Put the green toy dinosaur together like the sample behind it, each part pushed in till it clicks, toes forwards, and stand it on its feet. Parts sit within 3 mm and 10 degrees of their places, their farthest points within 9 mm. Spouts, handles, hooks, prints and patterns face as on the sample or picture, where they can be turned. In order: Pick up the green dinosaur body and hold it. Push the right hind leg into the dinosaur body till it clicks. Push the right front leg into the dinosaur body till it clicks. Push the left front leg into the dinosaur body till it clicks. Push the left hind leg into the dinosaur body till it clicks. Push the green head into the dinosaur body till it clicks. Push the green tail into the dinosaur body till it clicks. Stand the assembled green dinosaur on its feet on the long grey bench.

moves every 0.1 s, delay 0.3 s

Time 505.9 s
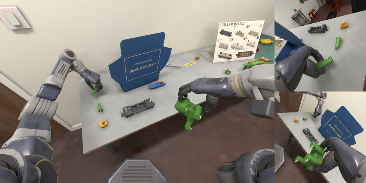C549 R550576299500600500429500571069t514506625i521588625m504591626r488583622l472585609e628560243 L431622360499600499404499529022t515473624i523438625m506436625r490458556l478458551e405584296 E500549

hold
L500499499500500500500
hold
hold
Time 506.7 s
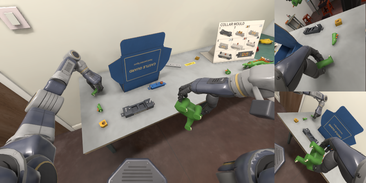C549 R550576298500600500429500571069t514506625i521588625m504591626r488583622l472585609e628560243 L430626362498600499408499539022t515473624i523438625m506436625r490458556l478458551e410580302 E500549

L500508499499500500500
L500504499
L500501499
hold
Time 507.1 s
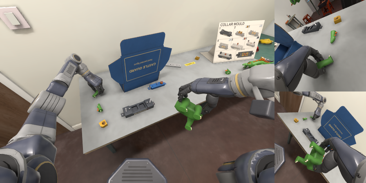C549 R550576299500600500429500571069t513506625i521588626m504591626r488583622l472585609e628560243 L430631362499600499408500539022t515473624i523438625m506436625r490458556l478458551e411582301 E500549

hold
Lt501492498i500504499m500503499
Lt500497500i500501500m500501500
Lt500501500i500499500m500499500
Lt500502500i500498500m500498500
Lt500503500i500497500m500497500
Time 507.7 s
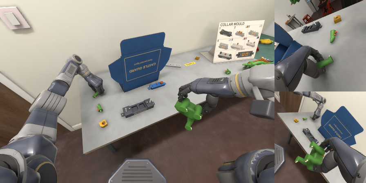C549 R550576298500600500429500571069t513506625i521588626m504591626r488583622l472585609e628560243 L430632362499600498408500539022t515474624i523438625m506435625r490458556l478458551e412581302 E500549

Lt500504500i500496500m500496500
Lt500508500i500489500m500491500r500500503l500501504
Lt500506500i500490500r500501503l500501503
Lm500494500r500502507l501502506
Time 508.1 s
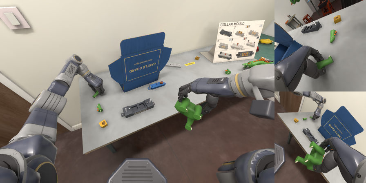C549 R550576299500600500429500571069t513506625i521588626m504591626r488583622l472585609e628560243 L430632362499600498408500539027t515476624i524435625m506433625r490458556l478458551e412581302 E500549

Lt500501500r500500504l501501503
Lr500501503l500500503
Lr500500502l500500502
Lr500500502
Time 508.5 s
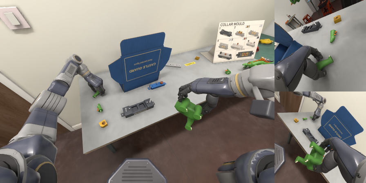C549 R550576299500600500429500571069t513506625i521588626m504591626r488583622l472585609e628560243 L430632362499600498408500539043t515483624i524425626m506425625r490459559l478460554e412581302 E500549

L500496498r500500502
L500492498r500500502l501500501
L499485498501499500500e494494499
L499477499e494490500
L500472499r500500501e497489502
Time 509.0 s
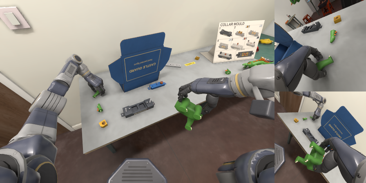C549 R550576298500600500429500571069t513506625i521588626m504591626r488583622l472585609e628560243 L430631362499600498408500539044t515483624i524424626m506424625r490459564l478460558e412581302 E500549

L501470498e497487503
L500475499l500501501e499488503
L499483499
L500491499
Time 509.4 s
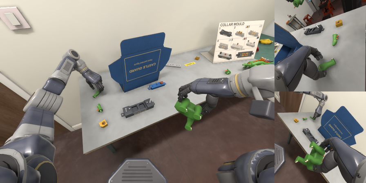C549 R550576298500600500429500571069t513506625i521588626m504591626r488583622l472585609e628560243 L430623362499600499408499538044t515483624i524424626m506424625r490459565l479460559e410578302 E500549

hold
hold
hold
R491501501502499501500 L499499497500499500500
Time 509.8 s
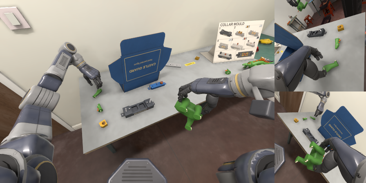C549 R550576299500600500429500571069t513506625i521588626m504591626r488583622l472585609e628560243 L430615362499600499408500538044t515483624i524424626m506424625r490459566l478461560e409575302 E500549

R481502505504498502500 L497498494500497500500
R469504509507496503500t502522498 L494497492500494499500
R460506512509495503500e496493533 L492497490500492499500
R455508513510494504500e493491537 L490495488501490500500
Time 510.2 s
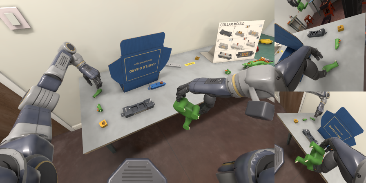C549 R548576299499600502428498570069t513506625i521588626m504591626r488583622l472585609e628560244 L429614362499600499407499537044t515483624i524424626m506424625r490459566l478461560e408575302 E500549

R453508514511494504500e488490543 L489494486501488500500
R452508515512494505500e485491545 L489494485500488499500e481509479
R452508515511494505500e481493546 L489495485500488499500e480505479
R452507514511493505500 L489494485501488499500e482505479
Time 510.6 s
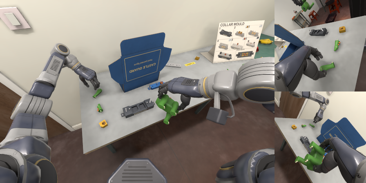C549 R530580306493599514424485563069t513505624i521588626m504591626r488583622l472585609e626557258 L426613357499600500403500524044t515483624i524424626m506424625r490459566l478461560e402580296 E500549

R452507515512493505500 L489495485500488499500
R452508515511494505500 L489495485500488500500
R452509514510495504500 L489494485501489500500
R452509514506497501500 L489494486501489499500
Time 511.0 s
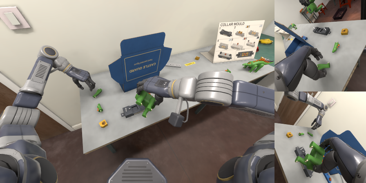C549 R508583313484594529419471551069t513505624i521588626m504591626r488583622l472585609e617554278 L421610351501600500400501505044t515483624i524424626m506424625r490459566l478461560e393583286 E500549

R452509515502500498500e447502542 L489494485500488499500
R450510515498502494500e439490538 L489494485500488500500
R450510513495504492500e434487532 L489494485500488500500
R450509513494505491500e432488524 L490494485500488499500
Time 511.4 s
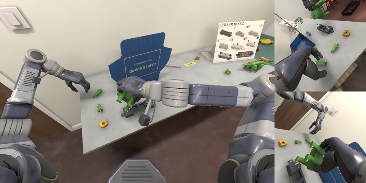C549 R487588320479590538417463542069t513505624i521588626m504591626r488583622l472585609e600559299 L416609345501600501401501487044t515483624i524424626m506424625r490459566l478461560e389588276 E500549

R450510513493505491500e433490516 L490493486501488499500
R450510513493505491500e434494509 L490495485501488500500
R452510515493505491500e436497503 L490494485500489500500
R457510519494504492500e443500498 L490493485500489500500
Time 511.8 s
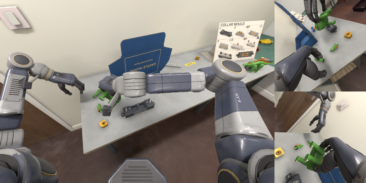C549 R465592326493595531416478549069t513505624i521588626m504591626r488583622l472585609e572553313 L411606339502600502405502469044t515483624i524424626m506424625r490459566l478461560e386591267 E500549

R464511525496502493500 L491494485500488500500
R474511535498500495500 L491494486501488499500
R483511543500499497500 L491494486501489499500
R489510546501499498500 L492495487500490500500e498502484
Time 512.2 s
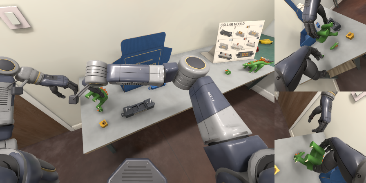C549 R445598334508597521417495556069t513505624i521588626m504591626r488583622l472585609e544552314 L406603332501600503412503452044t515483624i524424626m506424625r490459566l478461560e385594259 E500549

R492510545501499498500 L493495489500491500500
R494507536501499499500 L495496492500494500500
R496505524501499499500 L497498494500496500500
R499501512 L499498496
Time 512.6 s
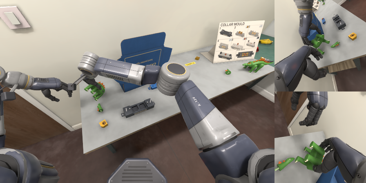C549 R437603352513597520416500555069t513505624i521588626m504591626r488583622l472585609e530556312 L402601327502600504421504438044t515483624i524424626m506424625r490459566l478461560e384597251 E500549

hold
hold
hold
hold
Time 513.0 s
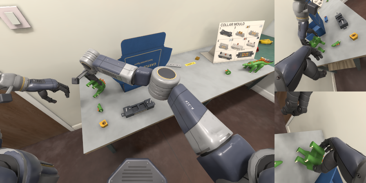C549 R435605361515597521416501554069t513505624i521588626m504591626r488583622l472585609e523558309 L401601325502600504425504434044t515483624i524424626m506424625r490459566l478461560e385597249 E500549

hold
R502499499 L502499500
R503498498
hold
hold
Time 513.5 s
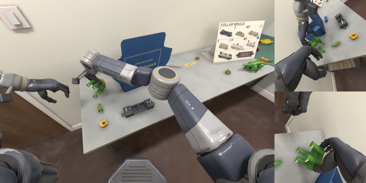C549 R435605361515597521416501554069t513505624i521588626m504591626r488583622l472585609e523558309 L401601325502600504425504434044t515483624i524424626m506424625r490459566l478461560e384597249 E500549

hold
R501505499e498501500
R501512500e498504499
R501517500e497508499
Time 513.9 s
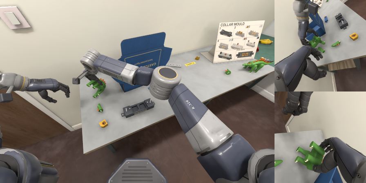C549 R435605361515597521416501554069t513505624i521588626m504591626r488583622l472585609e524558309 L401601325502600504425504434044t515483624i524424626m506424625r490459566l478461560e384597249 E500549

R500519499e498510498
R500515499500499500500e498508498
R501510499
R501505499
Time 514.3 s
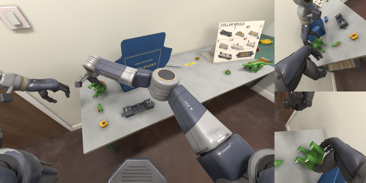C549 R435612362515597521416501554069t513505624i521588626m504591626r488583622l472585609e524560309 L401601325502600504425504434044t515483624i524424626m506424625r490459566l478461560e384597249 E500549

R501502499
hold
hold
R502499498
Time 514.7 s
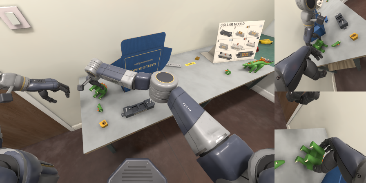C549 R435616362515597521415501553069t513505624i521588626m504591626r488583622l472585609e523563309 L401601325502600504425504434044t515483624i524424626m506424625r490459566l478461560e384597249 E500549

hold
hold
hold
R501500499
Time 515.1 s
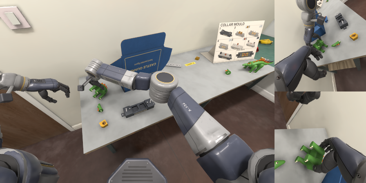C549 R435616362515597521415501553069t513505624i521588626m504591626r488583622l472585609e523563309 L401601325502600504425504434044t515483624i524424626m506424625r490459566l478461560e384597249 E500549

R501502499
R501505499
R501507499
R501508498
R502509499
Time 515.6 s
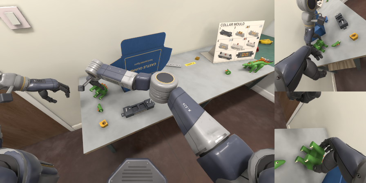C549 R435617362515597521415501553069t513505624i521588626m504591626r488583622l472585609e523564309 L401601325502600504425504434044t515483624i524424626m506424625r490459566l478461560e384597249 E500549

hold
hold
R502506499
R502502499
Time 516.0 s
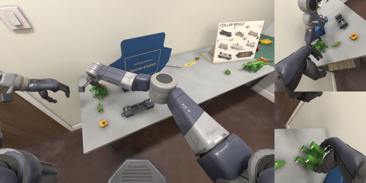C549 R435618362514597522415500553069t512505624i520588626m504591626r488583622l472585609e523564309 L401601326502600504425504434044t515483624i524424626m506424625r490459566l478461560e384597249 E500549

R502496499
R502488499
R502477498
R502472498
R501475498
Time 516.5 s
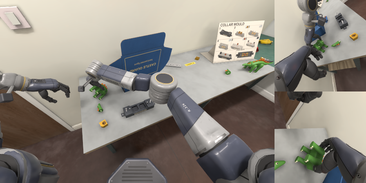C549 R435617362514597521415501553069t513505624i521587626m504591626r488583622l472585609e523564309 L401601326502600504425504434044t515483624i524424626m506424625r490459566l478461560e384597249 E500549

R501481498
R501489499
hold
hold
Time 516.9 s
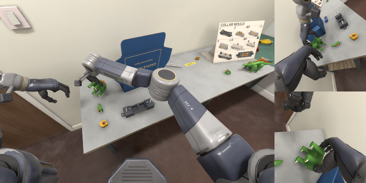C549 R435608362514597521415501553069t513505624i521587626m504591626r488583622l472585609e523560309 L401601325502600504425504434044t515483624i524424626m506424625r490459566l478461560e384597249 E500549

hold
Li500498500m500501500
Lt500507501i498491501m499509497
Lt500517501i495480501m499525480
Lt500525499i495475499m500531459
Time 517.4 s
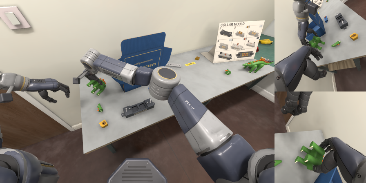C549 R435605362515597521415501553069t513505624i521587626m504591626r488583622l472585609e523559309 L401601325502600504425504434044t515483624i524424626m506424625r490459566l478461560e384597249 E500549

Lt501523498i494479497m500522459
Li495489497m501508470
Lm501502489
Lm501500494
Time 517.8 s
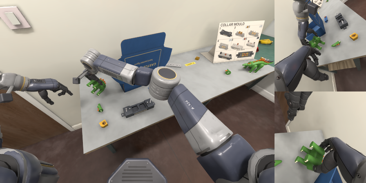C549 R435605362515597521415501553069t513505624i521587626m504591626r488583622l472585609e523559309 L401601325502600504425504434060t515502625i519401626m505453596r490459566l478461560e384597249 E500549

Lt500501500m500500497
R503496495500499501500e506497502 Lt499488501i500508501
R506491489501496503500e519495506 Lt499484501i500511501
R511485481503492505500 Lt500486501i500512501
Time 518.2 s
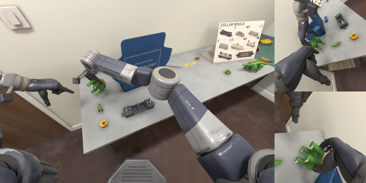C549 R435605362515597521415501553069t513505624i521587626m504591626r488583622l472585609e523559309 L401601325502600504425504434071t515512623i515395624m506457576r490459566l478461560e384597249 E500549

R517480472504489507500
R520475466505486508500 Li500505500
R521474463505485509500 Lt500502498i500502500
R521474465504485509500e544502503 Lt500502500i500507500m500500499r500500499l501499499
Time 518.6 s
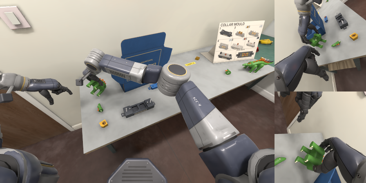C549 R438601356507597525411495546069t513505624i521587626m504591626r488583622l472585609e532557312 L401601325502600504425504434050t515497627i515406625m506457574r490459566l478461560e385597249 E500549

R521476468504484509500e543504500 Lt500499500i500501500m501500500r500501500
R521479471503484510500e541507498 Lm500500501
R521482475502484510500 Lm500500501r500500501
R521483478502484510500 L504496499499500499500l500500501
